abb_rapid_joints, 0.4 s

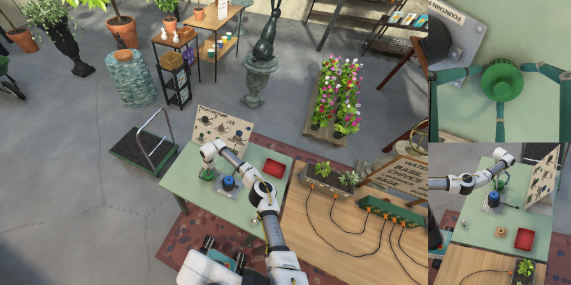R joints 73 -19 -90 43 -104 82 156, 482 282 30, 0 0 -100, 6 100 0, 78, tips 0 -43 198, 41 25 199, -38 24 199. Torso joints 451. Base. Camera 27 31 1105, 54 25 -81, 43 -90 0
MoveAbsJ [73.4,-19.0,-90.3,42.5,-104.3,82.0,155.9], vmax, fine, tool0;
g_MoveTo 77.6;
Set_thumb [0.0,-42.7,198.1];
Set_index [41.0,24.6,199.2];
Set_middle [-38.4,23.8,199.4];
Set_torso [451.3];
Set_base [0.0,0.0,0.0];

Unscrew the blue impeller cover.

MoveAbsJ [73.7,-18.9,-90.2,42.7,-104.2,82.3,156.0], vmax, fine, tool0;
g_MoveTo 82.1;
Set_thumb [0.0,-47.0,198.5];
Set_index [41.4,23.7,199.2];
Set_middle [-41.6,24.8,199.4];
